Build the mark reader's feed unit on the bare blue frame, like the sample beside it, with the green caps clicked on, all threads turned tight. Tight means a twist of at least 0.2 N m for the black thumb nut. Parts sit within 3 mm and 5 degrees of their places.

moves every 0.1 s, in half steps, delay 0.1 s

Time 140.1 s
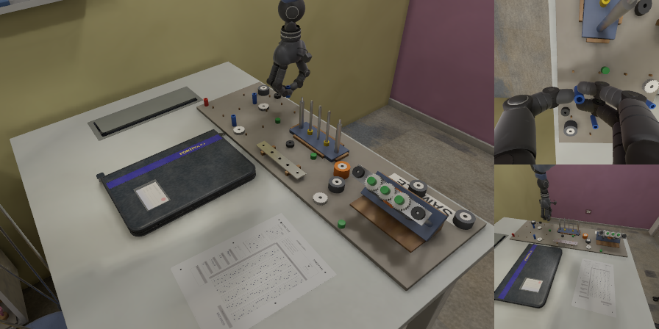C540 R519650517497600499418497443002t500485658i515510660m485510660e502522416

R530434421
R530438421
R532444418
R534456412
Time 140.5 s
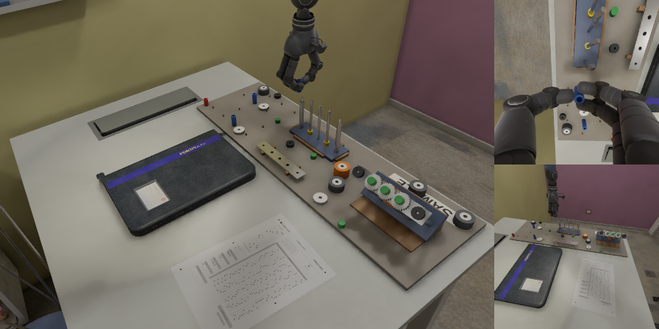C540 R526637499497600499418497443002t500486658i515510660m485510660e508516396

R536476409
R536494409497500501500e513498435
R529504429e510500456
R517506455
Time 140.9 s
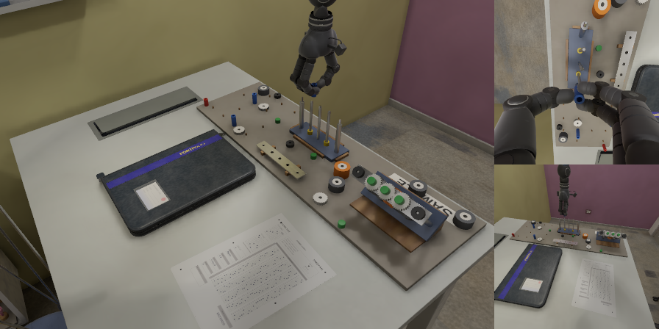C540 R534633480497600499418497443002t500486658i515510660m485510660e511515380

R507504477
hold
hold
R496500498
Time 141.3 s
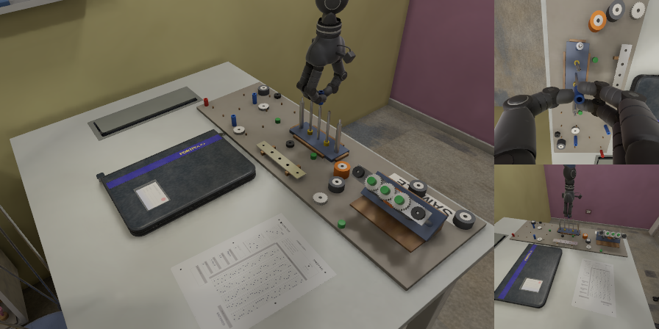C540 R536635476497600498418496443002t500486658i515510660m485510660e511515377

R497504496
R499506497
R498506499
R496506500
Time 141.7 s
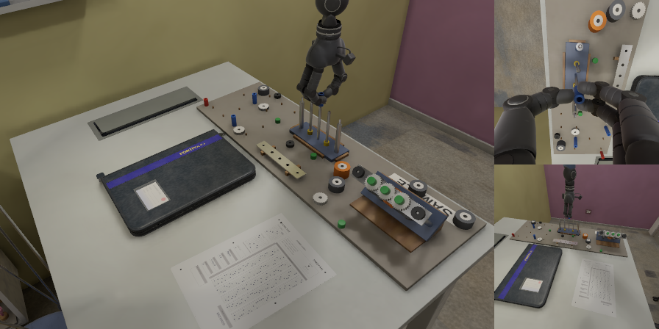C540 R536636475497600498418496443002t500486658i515510660m485510660e511516378

R496504498
hold
hold
hold
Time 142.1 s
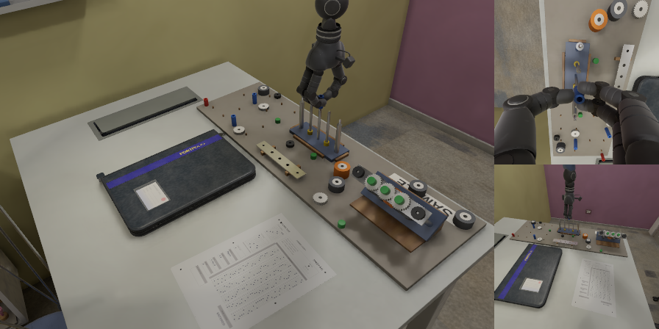C540 R536638475497600498418496443002t500486658i515510660m485510660e511516378

R497510501
R498526499
R496544498
R497556496
